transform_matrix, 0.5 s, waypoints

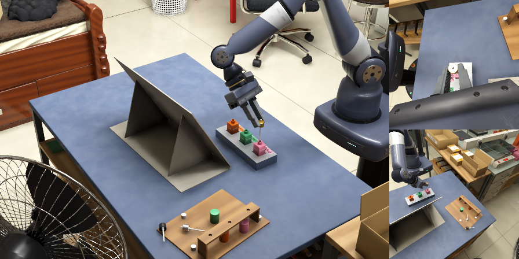R 455 -62 145, -12 63 -77, 98 18 -1, 19. Base. Camera 1508 996 1150, -50 -65 -57, -79 61 -1
matrix: -0.130 0.984 -0.121 0.455 0.755 0.177 0.632 -0.062 0.643 -0.009 -0.766 0.145; gripper: 0.019
base: 0.000 0.000 0.000

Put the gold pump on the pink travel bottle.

matrix: -0.124 0.984 -0.126 0.455 0.749 0.176 0.639 -0.061 0.651 -0.014 -0.759 0.126; gripper: 0.000
